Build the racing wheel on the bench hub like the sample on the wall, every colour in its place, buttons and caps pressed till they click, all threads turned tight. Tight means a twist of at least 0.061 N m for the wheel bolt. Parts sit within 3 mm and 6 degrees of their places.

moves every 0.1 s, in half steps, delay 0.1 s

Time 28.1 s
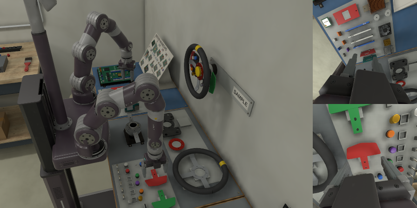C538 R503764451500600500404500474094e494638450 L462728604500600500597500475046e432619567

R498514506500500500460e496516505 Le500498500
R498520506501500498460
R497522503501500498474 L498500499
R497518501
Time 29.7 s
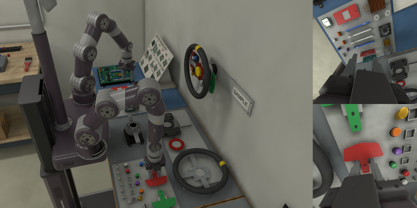C538 R503770452501600500404501474032e496644451 L462728604500600500597500475046e432619567

hold
R498498499500500500500
hold
R499498497
R499488497
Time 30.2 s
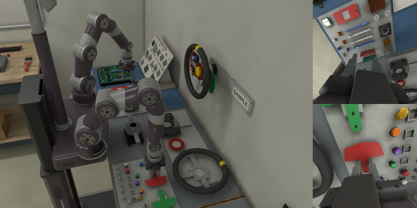C538 R503770452500600500404500473023e496643451 L462728604500600500597500475046e432619567

R497476501500498500500
R492456514500486500500e455464510 Le500498500
R485442531500470500500e440452521
R476434553500444500500e434446534
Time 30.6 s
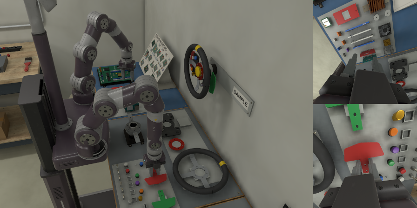C538 R502764454501600500406501467023e488636453 L462728604500600500597500475046e432619567

R467436575500422500500e435448547
R460444592499406502500
R456452601501398503500
R455462605501396503500
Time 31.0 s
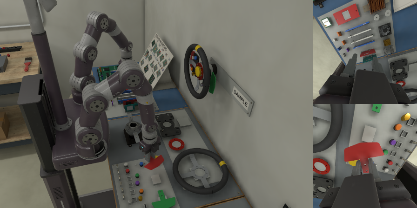C538 R495751469501600499439500421023e474627464 L462728604500600500597500475046e432619567

R454472607502394501500
R453482608502394501500
R454490611503394503500
R454496613501394503500
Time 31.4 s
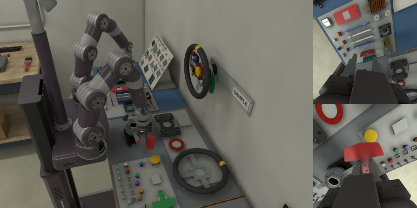C538 R487746491501600499510499400023e465625476 L462728604500600500597500475046e432619567

R454500613502394501500
R452502612502394501500
R454502611503394503500
R454500611503394503500
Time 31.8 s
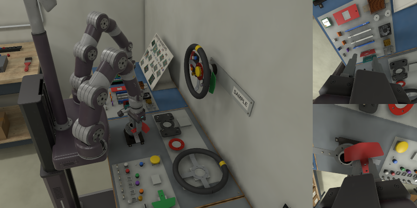C538 R478746515501600499576499435023e459629488 L462728604500600500597500475046e432619567

R455502609502396501500
R456506601502402501500
R461512590502414501500
R472518564504438502500
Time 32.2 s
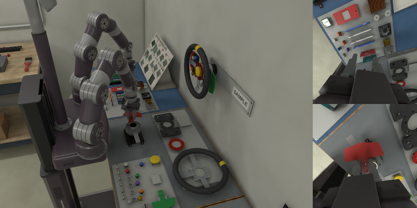C538 R470747537500600499600500501023e454636500 L462728604500600500597500475046e432619567

R483522541504460500500
R492520520503480499500
R496514505500492500500
hold
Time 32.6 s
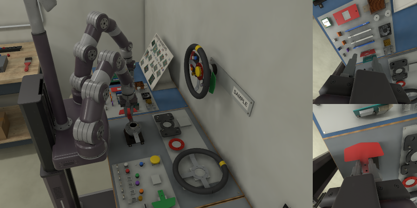C538 R467751545500600500597500526023e453640504 L462728604500600500597500475046e432619567

R499502497
hold
hold
hold
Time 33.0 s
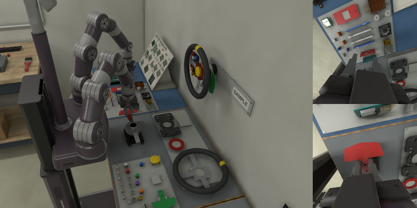C538 R467753545500600499596501526023e453641504 L462728604500600500597500475046e432619567

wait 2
R499496497
hold
R500498496
hold
R499498497
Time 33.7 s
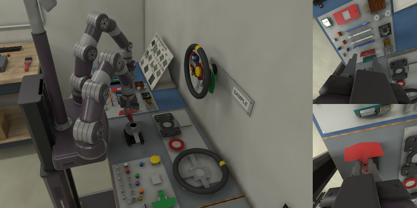C538 R467752545500600499596501526023e453641504 L462728604500600500597500475046e432619567

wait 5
R501498498
R503498497
R506498496
R506498496
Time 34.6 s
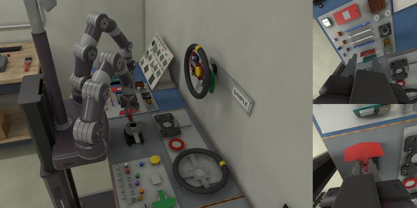C538 R467752544499600499596501526023e454641504 L462728604500600500597500475046e432619567

R505498498
hold
R501498498
hold
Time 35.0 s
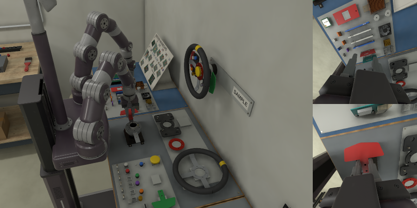C538 R468752544500600499596501526023e454641504 L462728604500600500597500475046e432619567

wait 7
R500502496
R500506496
R499508497
R499510497
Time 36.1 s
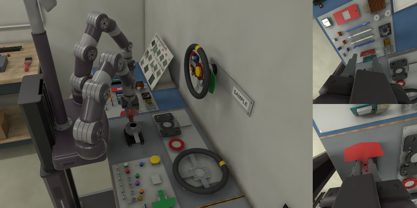C538 R469753544499600499596501526023e455641504 L462728604500600500597500475046e432619567

R499508497
R499504497
hold
hold
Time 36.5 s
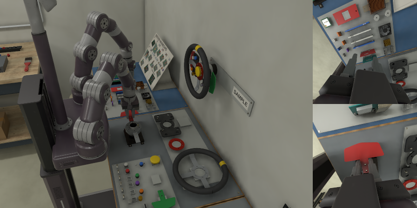C538 R469755544500600499596501526023e455642505 L462728604500600500597500475046e432619567

hold
R499498497500498500540
R498498499500498500540
R498498499502500501540
R499498497503500499532
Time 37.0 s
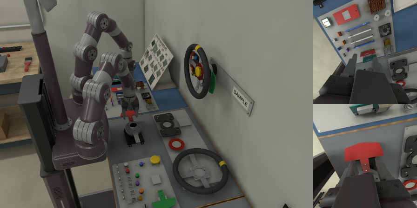C538 R469755544499600500596501527071e455642505 L462728604500600500597500475046e432619567

hold
R497498497500500500500
hold
hold
R499492497
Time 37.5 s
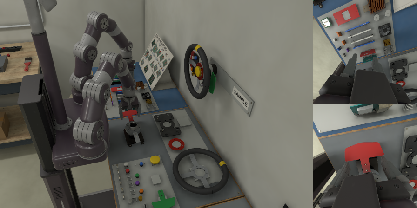C538 R468755544499600500596500527093e455642505 L462728604500600500597500475046e432619567

R499482497
R503470486500508500500
R511460468500522500500
R521458439500542500500
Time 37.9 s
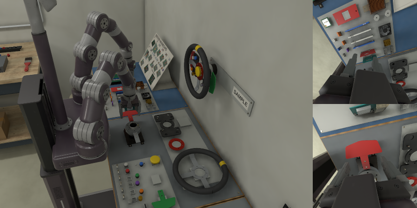C538 R469750542500600500598500520093e455638501 L462728604500600499597500475046e432619567

R533468410500564500500
R542482387500580500500
R547494375497590501500
R549500371497594501500
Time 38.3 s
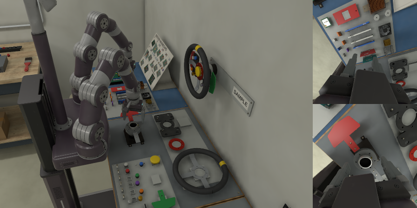C538 R477745520499600501595501468093e459629488 L462728604500600499597500475046e432619567

R550502369497596501500
R548502366498596499500
R549504365498596499500
R548506366498596499500
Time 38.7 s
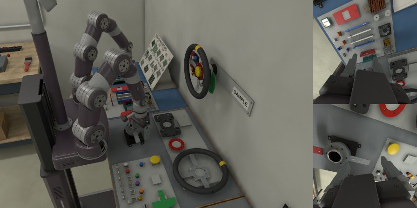C538 R488746494500600502552502415093e466625474 L462728604500600499597500475046e432619567

R547508366497594501500
R547512366497594501500
R547516366496596498500
R545520365496596498500
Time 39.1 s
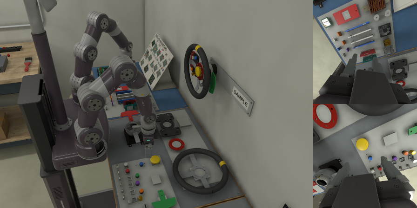C538 R496748470499600502496502400093e472625462 L462728604500600499597500475046e432619567

R545520365498596499500
R545522365497596501500
R543522364497594501500
R541526374496588500500
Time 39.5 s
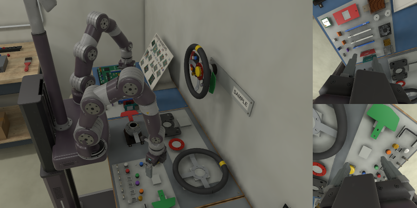C538 R506753440500600502427501432093e482631441 L462728604500600500597500475046e432619567

R535532389496578500500
R527538414496562498500
R516540444498540499500
R508534469498522499500
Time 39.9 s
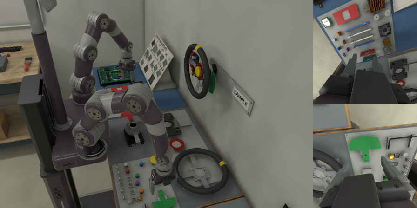C538 R512759423500600501405500468093e487636431 L462728604500600500597500475046e432619567

R503522486
R500512496
hold
hold
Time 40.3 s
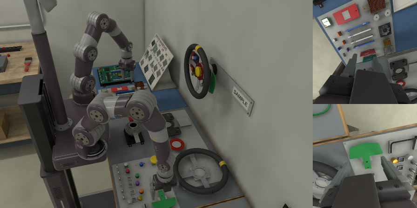C538 R513764421500600501403500474093e490641428 L462728604500600500597500475046e432619567

hold
L498498499
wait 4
R497498501
hold
R497498501
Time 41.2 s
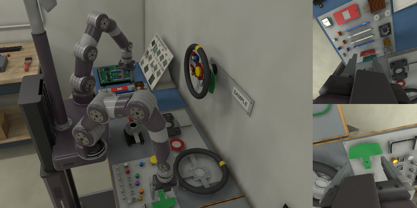C538 R513764421500600501404500474093e490641428 L462728604500600500597500475046e432619567

hold
hold
R494508504498500499460
R489518506498500499460
R490524504500500500460
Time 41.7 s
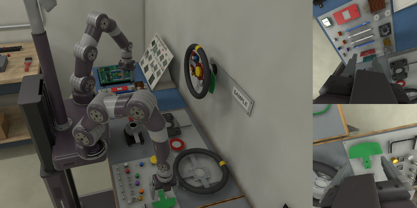C538 R512765421500600500404500474067e491642428 L462728604500600500597500475046e432619567

R493526501500500500479
R496522500
R497514501
R497506501
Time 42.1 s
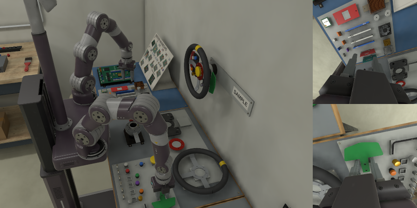C538 R511770422500600500404500474033e493646428 L462728604500600500597500475046e432619567

hold
hold
hold
hold
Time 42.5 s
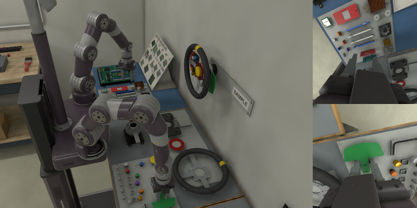C538 R511770422500600500404500474033e493646428 L462728604500600500597500475046e432619567

R497502501500500500467
hold
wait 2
R498496499
R498486499
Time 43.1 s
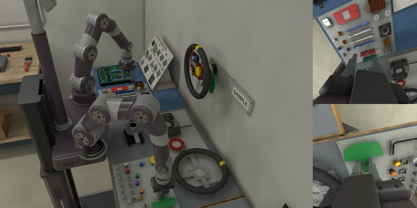C538 R511770422500600500404500473023e493646428 L462728604500600500597500475046e432619567

R496468509
R489448526
R477438551
R465440579
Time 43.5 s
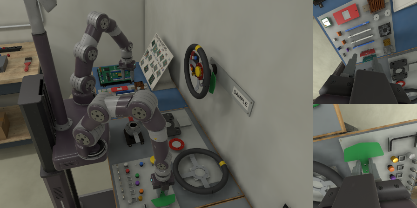C538 R510763425500600499404500474023e488638433 L462728604500600500597500475046e432619567

R457450604
R454460617502500501500
R449468624
R448472626
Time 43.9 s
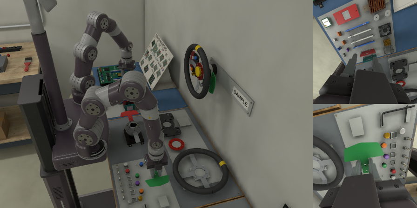C538 R502753447501600498404500474023e479629450 L462728604500600500597500475046e432619567

R446476625
R446480627
R446484627
R447490629
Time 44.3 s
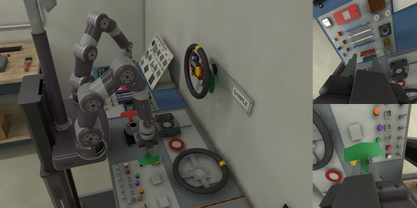C538 R491748473501600498404501474023e469625466 L462728604500600500597500475046e432619567

R448498621
R453506610
R462512588
R473518560
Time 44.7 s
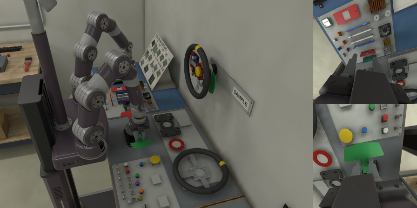C538 R482749497501600498404501473023e463628479 L462728604500600500597500475046e432619567

R484520533504502502500
R493518512
R499510502
R499504497
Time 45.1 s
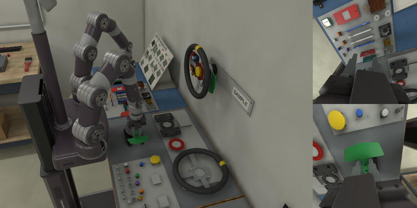C538 R480752503500600499403500474023e464631484 L462728604500600500597500475046e432619567

hold
hold
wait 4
R500500496
hold
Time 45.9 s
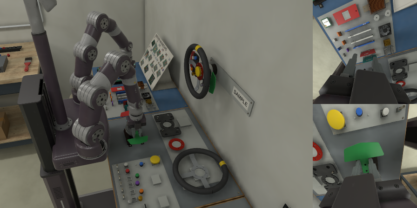C538 R480753503500600500403500474023e464631484 L462728604500600500597500475046e432619567

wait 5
R497500497
R496502494
R496504494
R499506497
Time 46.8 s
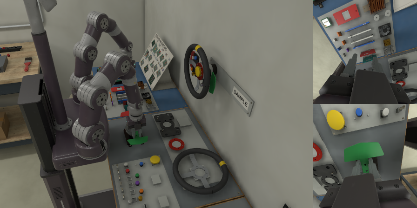C538 R479754502500600500403500474023e464631484 L462728604500600500597500475046e432619567

R499506497
R499504497
hold
hold
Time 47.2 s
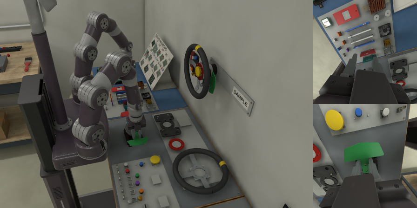C538 R479755502500600500403500474023e465632485 L462728604500600500597500475046e432619567

hold
R499498497500500500540
R499498497500500500540
R499498497500500500540
R499500497500500500531
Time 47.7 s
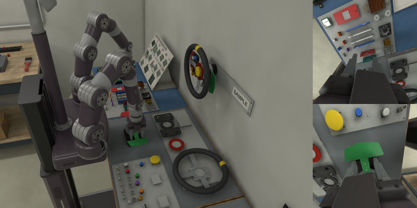C538 R479755502500600499403500474063e465632485 L462728604500600500597500475046e432619567

hold
hold
R498498499
hold
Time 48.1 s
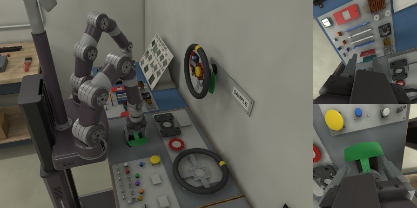C538 R479755502500600499403500474094e465632485 L462728604500600500597500475046e432619567

R499492497
R499482497
R502470501502492501500
R510458508502478501500
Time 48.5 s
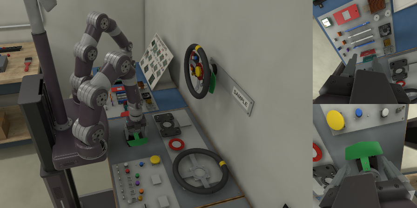C538 R480752503500600500404500472094e464630483 L462728604500600500597500475046e432619567

R521458517500456500500
R533466531501432498500
R544482540501412498500
R551494545500400500500
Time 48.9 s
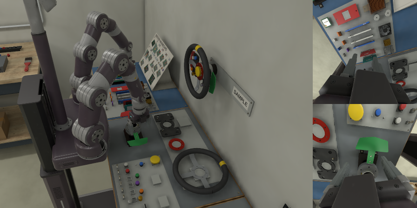C538 R485745508500600500420501440094e463627481 L462728604500600500597500475046e432619567

R552502547500396500500
R552504547501394498500
R552504547501392498500
R552506547501392498500
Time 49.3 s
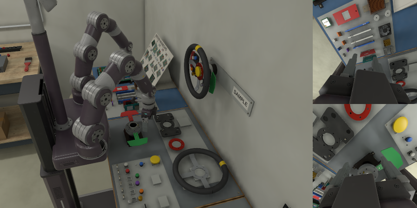C538 R496746518500600500483500401094e468632486 L462728604500600500597500475046e432619567

R550508547501394498500
R550510547503394499500
R549514548503392499500
R549518548503392497500
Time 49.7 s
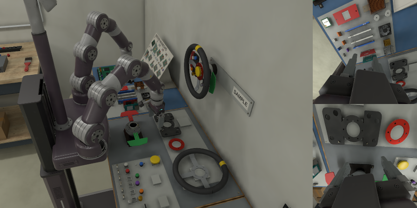C538 R507748528499600500557500418094e475640492 L462728604500600500597500475046e432619567

R546522547502394496500
R546524547501394498500
R543528543501400498500
R539536538503412499500
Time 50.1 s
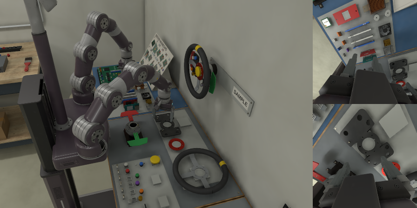C538 R517753539499600499598501481094e481651498 L462728604500600500597500475046e432619567

R529540529503432497500
R518540518503456497500
R508534508501476498500
R502522501
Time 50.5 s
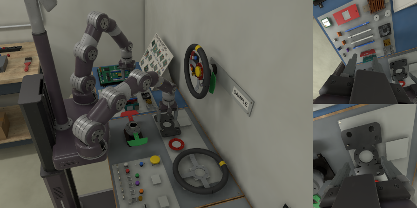C538 R523761544499600500597501524094e485663502 L462728604500600500597500475046e432619567

R498510499501498498500
hold
hold
R499498497
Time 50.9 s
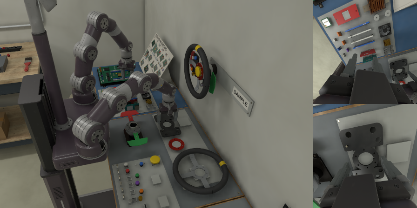C538 R523763545500600500596500526094e485666503 L462728604500600500597500475046e432619567

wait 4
R501508498
R503518499
R503524499
R501522498
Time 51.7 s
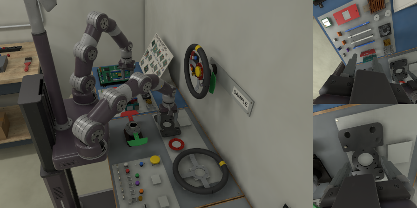C538 R524766545500600500596500526094e486669503 L462728604500600500597500475046e432619567

R499518497
R499512497
R499506497
hold
